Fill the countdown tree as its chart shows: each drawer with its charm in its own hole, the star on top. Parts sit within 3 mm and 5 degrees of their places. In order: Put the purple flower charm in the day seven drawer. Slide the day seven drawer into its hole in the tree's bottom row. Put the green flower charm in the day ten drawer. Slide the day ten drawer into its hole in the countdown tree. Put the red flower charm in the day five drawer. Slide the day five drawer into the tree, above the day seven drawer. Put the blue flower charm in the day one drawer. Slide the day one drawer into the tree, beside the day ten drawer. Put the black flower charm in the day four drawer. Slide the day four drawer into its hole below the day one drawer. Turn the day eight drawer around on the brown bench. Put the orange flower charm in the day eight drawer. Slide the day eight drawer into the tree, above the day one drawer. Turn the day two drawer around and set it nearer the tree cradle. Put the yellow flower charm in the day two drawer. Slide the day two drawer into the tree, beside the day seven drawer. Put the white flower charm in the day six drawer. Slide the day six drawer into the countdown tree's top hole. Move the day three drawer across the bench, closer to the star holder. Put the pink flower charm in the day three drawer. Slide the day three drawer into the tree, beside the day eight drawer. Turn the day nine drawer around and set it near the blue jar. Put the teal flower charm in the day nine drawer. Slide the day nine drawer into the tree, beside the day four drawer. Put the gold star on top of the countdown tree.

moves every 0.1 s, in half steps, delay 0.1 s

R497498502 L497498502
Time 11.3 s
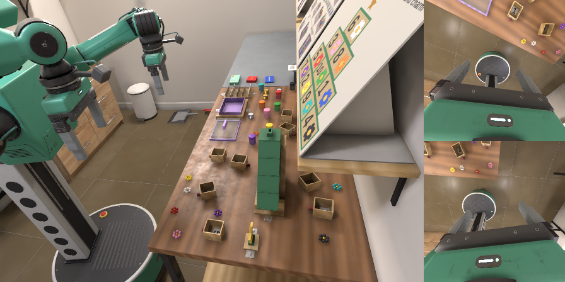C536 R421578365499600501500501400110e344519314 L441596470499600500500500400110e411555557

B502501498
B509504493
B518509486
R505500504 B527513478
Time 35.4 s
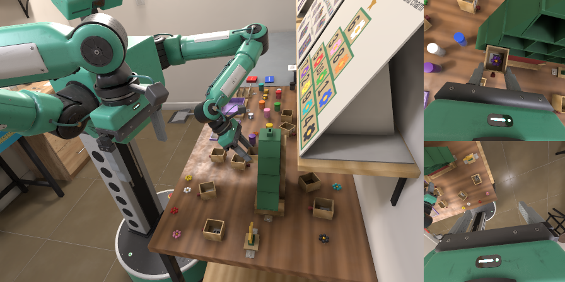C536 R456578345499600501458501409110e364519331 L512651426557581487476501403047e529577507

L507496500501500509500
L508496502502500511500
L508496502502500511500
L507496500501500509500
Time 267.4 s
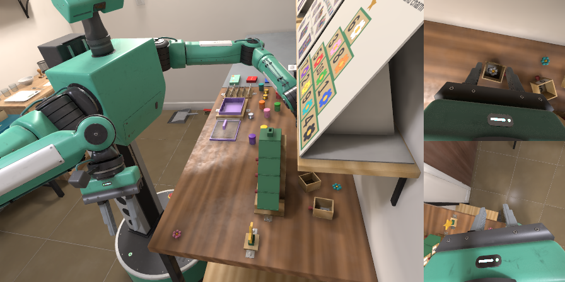C536 R436616333507591458401500485040e350576312 L579660441542590491480500402066e528597535

L521496503499436496500e503502440
L504496507499434496500e501504444
L488494511499434496500e501504447
L477494508501434494500
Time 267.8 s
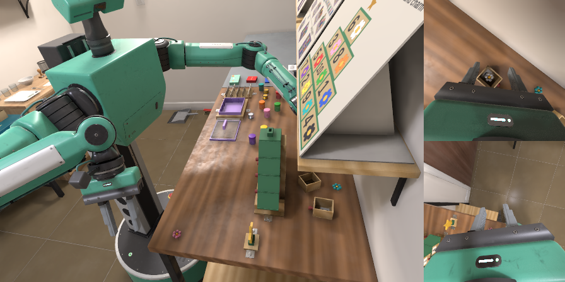C536 R436616333507591458401500484040e350576312 L582660441543589512528500404066e529597523

L470494505502434496500
L470492498502434496500
L473492492502436496500
L476492485501438497500e489504426
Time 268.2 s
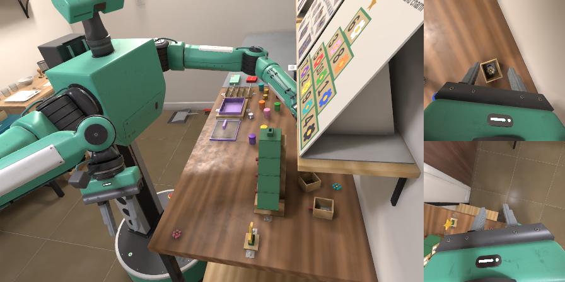C536 R436616333507591458401500485040e350576312 L576659441534588534571500429066e528599512

L482494481502442499500
L490494485502456499500
L493500493502474499500
L497500499501488497500
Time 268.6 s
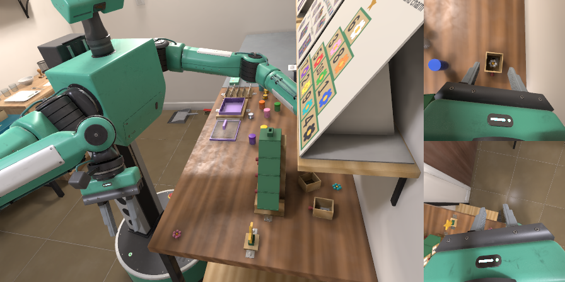C536 R436616332507591459401500485040e351576312 L573658437519587546592500461066e525600498

L498498501499496498500
hold
hold
hold
L499510503
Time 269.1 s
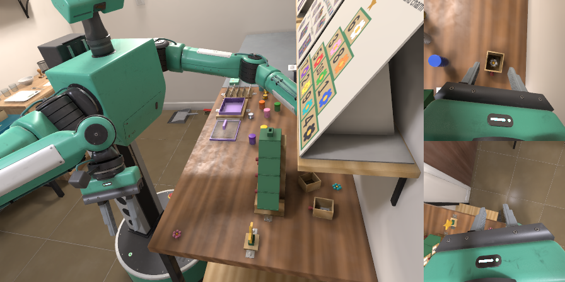C536 R436616333507591458401500484040e351576312 L573658437518587546593500464066e525601496

L499524506501500502500
L499538506
L499544503500498500500
L499536503
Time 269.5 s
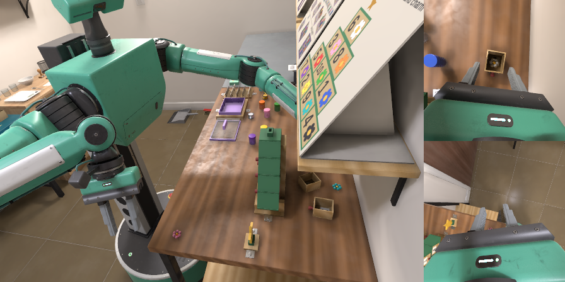C536 R436616333507591458401500485040e351576312 L573663437518587547593501464066e524603495

L498522501
L499510503
L498502504500500500460
L498498504500500500460
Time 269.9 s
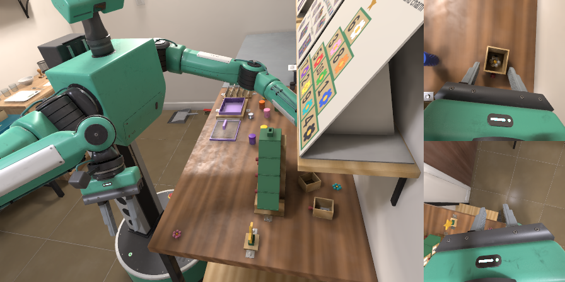C536 R436616333507591458401500484040e351576312 L573669437517586547594500465066e523607494

L498498501499500498460
L498498501499500498460
L499496503500500500490
L499484503500500500490
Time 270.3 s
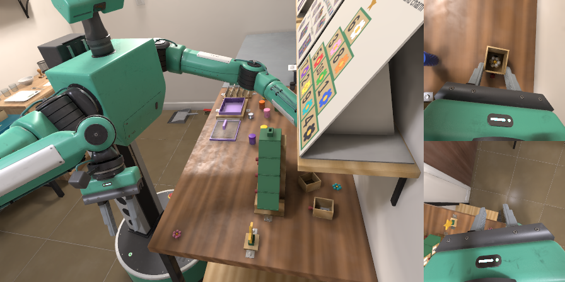C536 R436616333507591458401500485040e351576312 L573669437518586547594500465047e523607494

L501472504500502500490
L506472513500514500500
L516478528502528499500e515478538
L528476561503536501500
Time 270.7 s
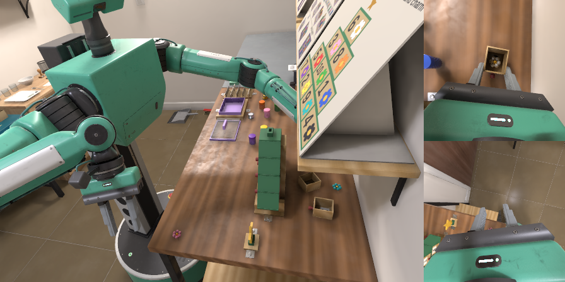C536 R436616332507591459401500484040e351576312 L574665438520586546592500460047e524605497

L530468588503540501500
L504460593502542499500
L466456575502542499500
L425458543504542499500e502472590
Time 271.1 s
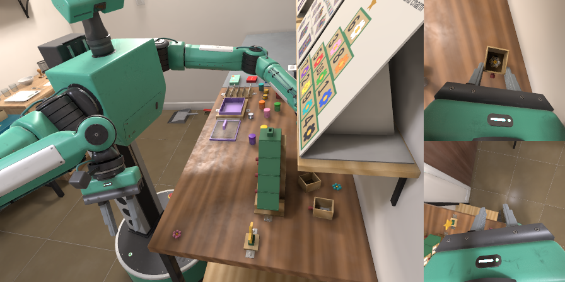C536 R437616333507591458401500484040e351576312 L578659454534585539576500435047e529599520

L397462511504542499500e499474560
L385466490503540498500
L382468478502536499500
L384470469502534499500
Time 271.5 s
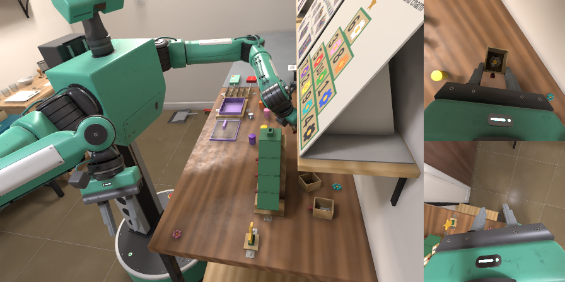C536 R436616333507591458401500485040e350576312 L561651459546584529554500416047e528594535

L382470463502534499500e504482471
L385470457500532500500e507448450
L386468451500530500500e508428432
L389466444502530499500e503424418
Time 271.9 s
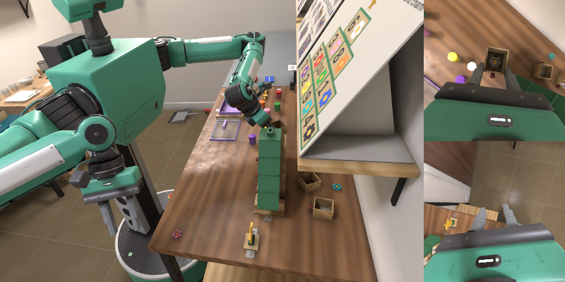C536 R436616333507591458401500485040e351576312 L536644452553583517530500405047e529588531

L392464439502530499500e497428408
L400458432500528500500e487422401
L409450424499528498500e480432398
L425446413499526498500e477456405
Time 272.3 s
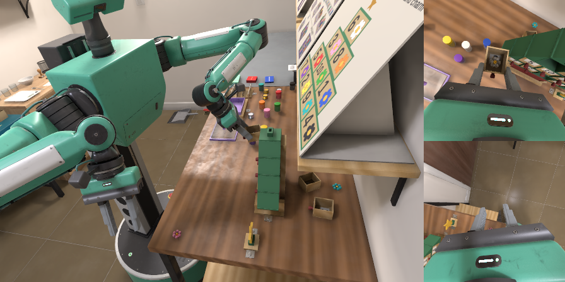C536 R436616332507591458401500485040e351577312 L513637439557582504507500400047e529572511

L447440406499524498500e474466414
L480440405499524498500e476466439
L509446412499522498500
L527464439499516498500
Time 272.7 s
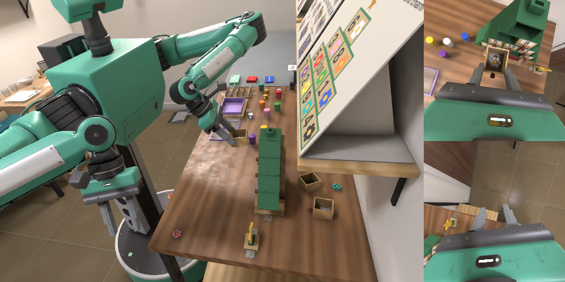C536 R436616332507591458401500485040e351576312 L499623417558581492485501401047e523562493

L531482470499510498500
L521492491499506498500
hold
hold
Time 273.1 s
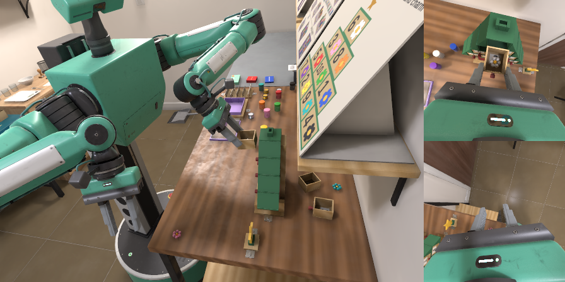C536 R437616333507591458401500484040e351576312 L505619408557581487477501403047e523560492

hold
hold
hold
hold
L503498501497500499500
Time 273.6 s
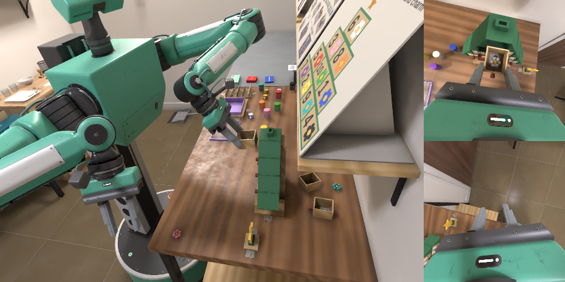C536 R436616333507591458401500485040e351576312 L505619408557581487476501403047e523560492

L506500498494498499500
L509500499
L507500500
L507502500
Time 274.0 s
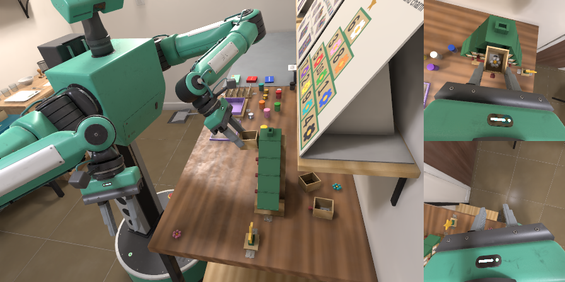C536 R436616333507591458401500484040e351576312 L506619407558580485477498403047e523561493

L508502502
L508498502502500503500
L506494501503500508500
L507494500501500509500
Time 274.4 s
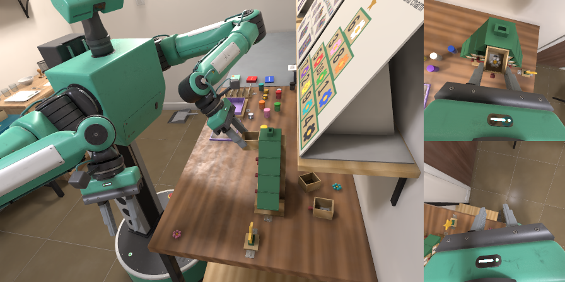C536 R436616333507591458401500484040e351576312 L508619406556581486477499403047e523562493

L507494500501500509500
L506494501501500509500
L506494501503500508500
L507496500501500504500
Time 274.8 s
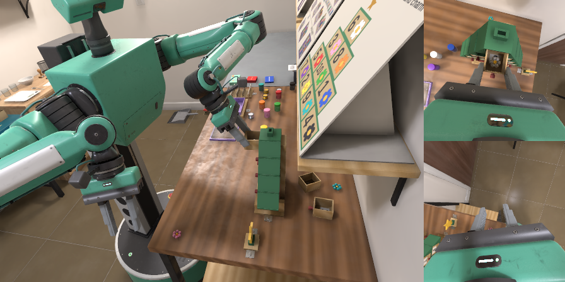C536 R436616333507591458401500484040e351576312 L510618406551585487478499403047e524562495

L507498500
L508498502
L508498502
L510498501
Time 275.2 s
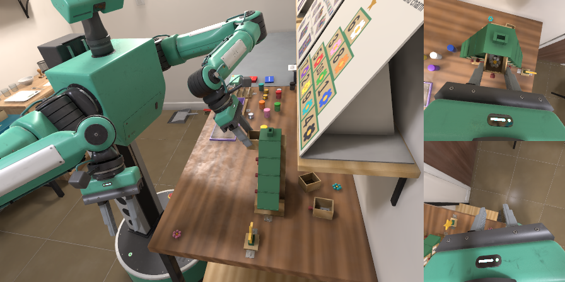C536 R436616333507591458401500484040e351576312 L512618406549586487477499403047e524563496

L510498501
L508498502
L508498502
L507498500
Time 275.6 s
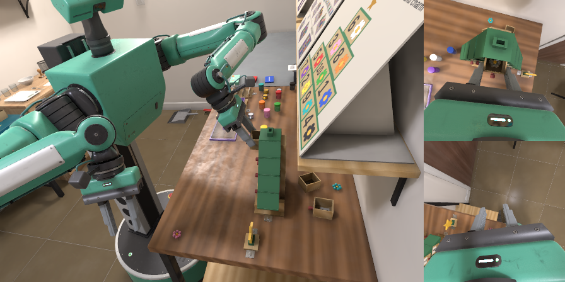C536 R436616333507591458401500484040e351576312 L514618405549586487477499403047e525563497

L507498500500500500510
hold
hold
L499498503
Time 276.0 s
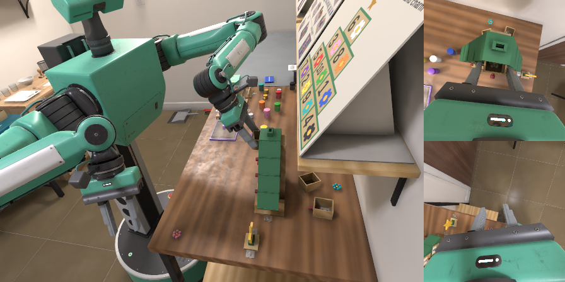C536 R436616333507591458401500484040e351576312 L515618405549586488478499403057e525563497

Le498494497
L495498503
L489500505
L487502506
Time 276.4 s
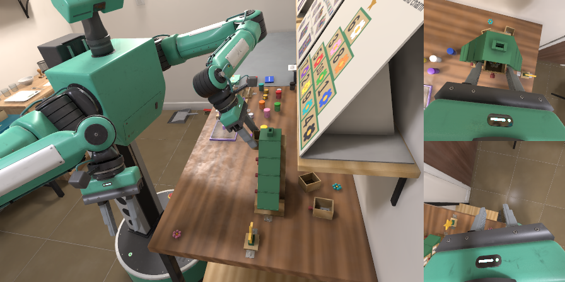C536 R436616333507591458401500485040e351576312 L515618405549586487477499403057e524562497

L489500505
L489500505
L489500505
L489500505
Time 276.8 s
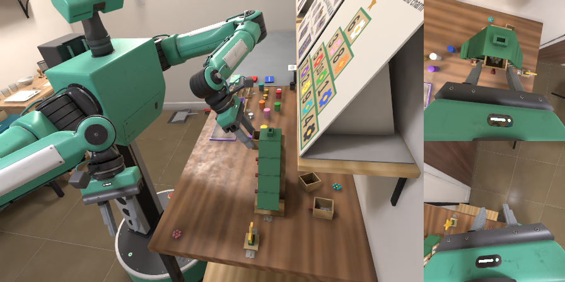C536 R436616333507591458401500485040e351576312 L512619405549586487478499403057e524563496

L489500505
L489502505
L490502507
L493500504
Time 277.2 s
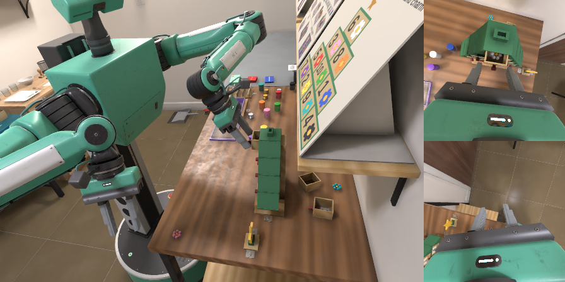C536 R436616333507591458401500485040e351576312 L510619406549586487477499403057e524563496

hold
L498498504500500500469
hold
hold
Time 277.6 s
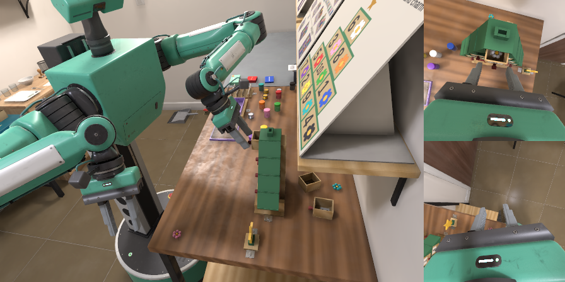C536 R436616333507591458401500484040e351576312 L510619406549586488478499403045e524563495

hold
L501498502
L503498501
L507498500
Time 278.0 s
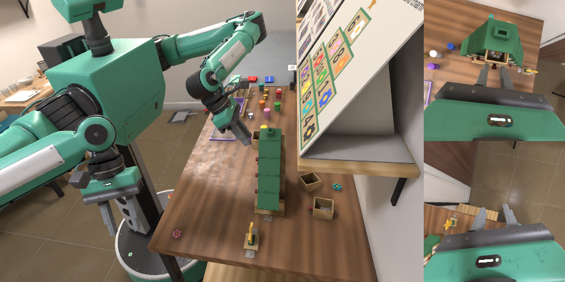C536 R436616333507591458401500484040e351576312 L510619406549586488477499403026e524563496

L510498501
L510498501
L510498501
L510498501
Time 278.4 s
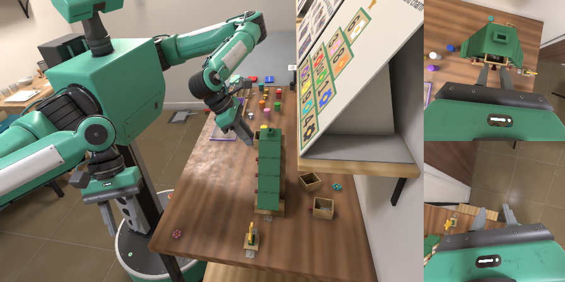C536 R436616333507591458401500484040e351576312 L512619406549586488478499403026e524563496

L510498501
L510498501
L509498499
L509498499
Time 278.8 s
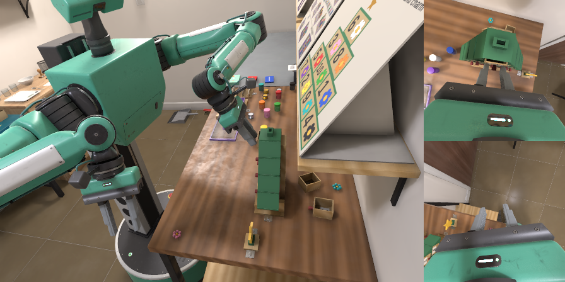C536 R436616333507591458401500484040e351576312 L514619405549586488478499403026e525564497

L510498501
L510498501
hold
hold
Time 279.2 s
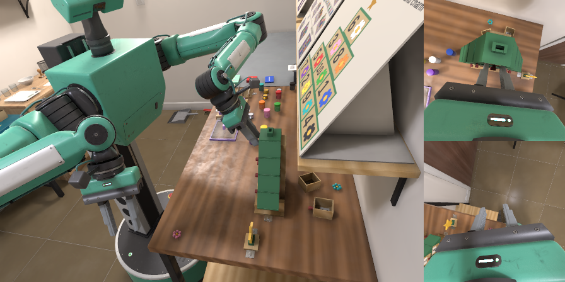C536 R436616333507591458401500485040e351576312 L516619404549586488477499403026e525564497

hold
R507492503506502501530 L487500506502500499500
R517490503513506501500 L473500513e495492489
R543504503521510503500 L472500523502502499500
R569524502528512503500 L482500538500506500514
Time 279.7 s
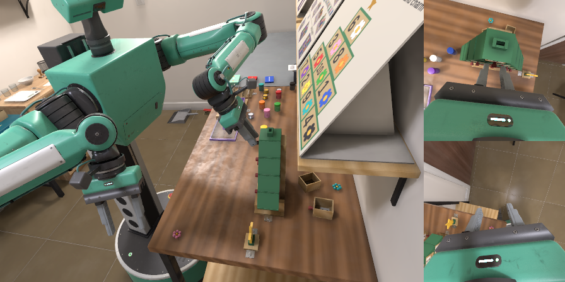C536 R438615333505593463401500487067e352575312 L514620405550586488477500403026e524563496

R590542502533512502500 L499504568500510500500
R598552502532514501500 L514508594500512500500
R599556504532514501500 L521510611501514502500e516506622
R599556504532514498500 L521508615501516502500e508506634
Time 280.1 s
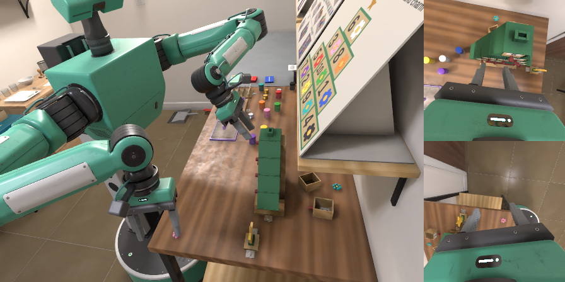C536 R453622332501598482400500495070e368572309 L512620416549586486472500404040e527564510

R600554506534514497500e584504500 L524504612500518500500e499510643
R601550507536514496500e586510503 L525502610500522500500e486516649
R606546511536516493500e588520506 L529498613501526502500e470518657
R609544519538518492500e589528511 L529494613501528502500e454518665
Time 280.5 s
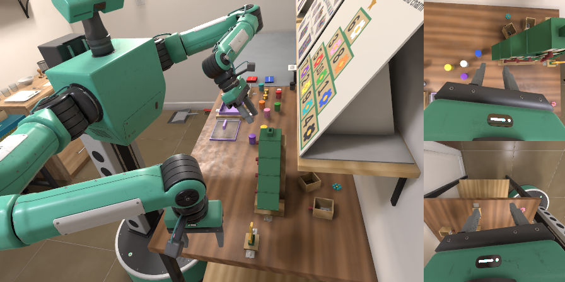C536 R475634334499600507400499506070e387573309 L518622440547586479459500409040e527566541

R608536529538516492500 L525490613500528500500
R608530536535516491500 L519488615500528500500
R606528545531514492500 L513488614500524500500
R606526552528512491500 L510490616501518502500
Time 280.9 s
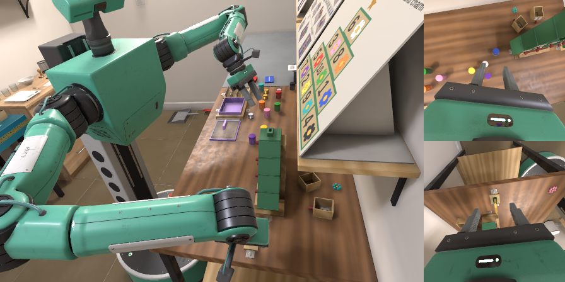C536 R499644338506594534402499519070e406579312 L524621465541586470441500419040e513571577

R603524557523510492500 L507490615503514501500
R598524560517508493500 L504490615502514499500
R597524563513508494500 L503490616500514500500
R596524566513506494500e591530557 L501492617500512500500
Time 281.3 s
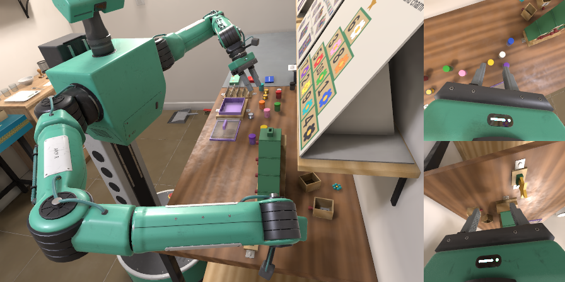C536 R525651352514584552404499527070e424588320 L526619493536586464429500430040e488578604

R595526567510506493500 L501494610502512499500
R592526566508506494500 L500494601502512499500
R588524564508504494500 L500494572501510502500e432524524
R578524559508504494500 L498496540501508502500
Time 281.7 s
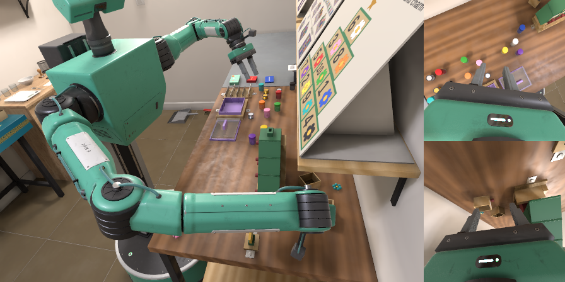C536 R543656365518580558405499531070e443595334 L526618515533586461423500436040e461586617

R558518543508504497500 L498498516
R534512526507504496500 L496500505502502499500
R514502510
L496496498
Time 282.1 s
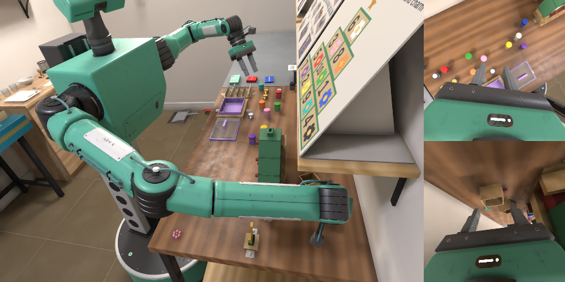C536 R559661376522575562406500534070e455600347 L526617523530586460420500440040e456588619

hold
hold
hold
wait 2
R495498496 L495496496
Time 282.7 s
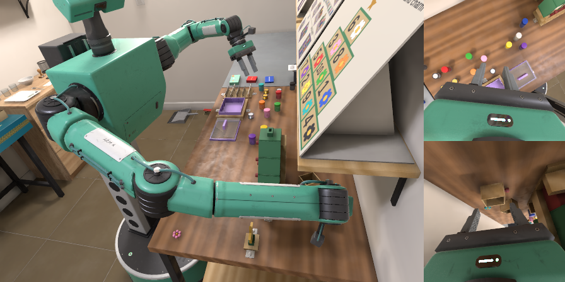C536 R560661377523575563406500534070e455601347 L526617523530586460420500440040e456588619

L494496494
hold
R494498499
hold
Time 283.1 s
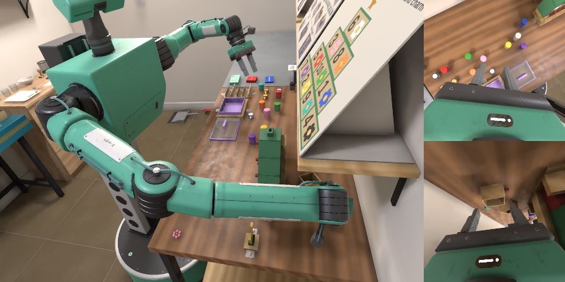C536 R559661376523575563406500534070e455601347 L526617522530586460420500440040e456588619

L497498499
R497512502501500502500
R497530507
R497536507
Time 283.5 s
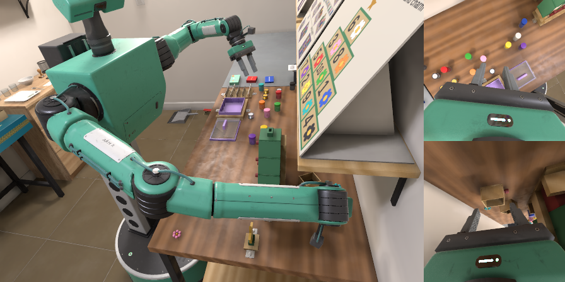C536 R559662376523575563406500534070e455601347 L525617522530586460420500440040e456588619

R498530501
R497518499
R497504499500502500460
R497498499500500500460
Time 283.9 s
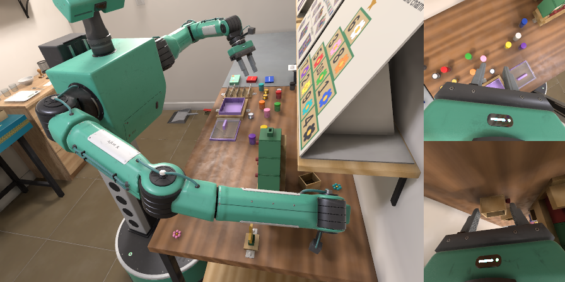C536 R559669377522574563406499534070e456605350 L526617522530586460420500440040e456588619

R494496499500500500460
R496498501502500499490
R497496499501500497490
R497484499500500500490
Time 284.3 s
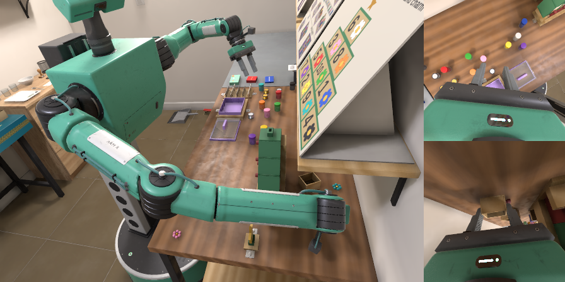C536 R559669377523574563406499535053e456605350 L526617522530586460420500440040e456588619

R496468498
R486446486500494500500
R467430469500484500500
R445436446500472500500
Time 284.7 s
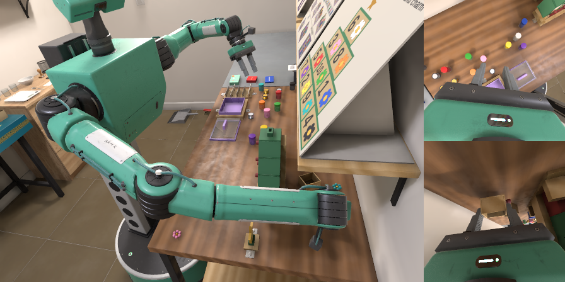C536 R558663376522574563406499533053e454602347 L526617522530586460420500440040e456588619

R424458428500460500500
R409474421500456500500
R399480428501456502500
R390478446501458502500e456482455
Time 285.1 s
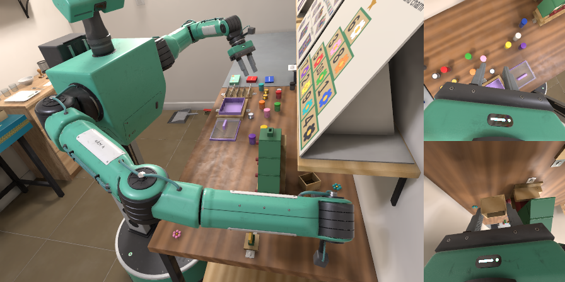C536 R544653362505575566400500508053e449597340 L526617522530586460420500440040e456588619

R382474468500462500500
R385470497500470500500
R391470524501476502500
R401472549501480502500
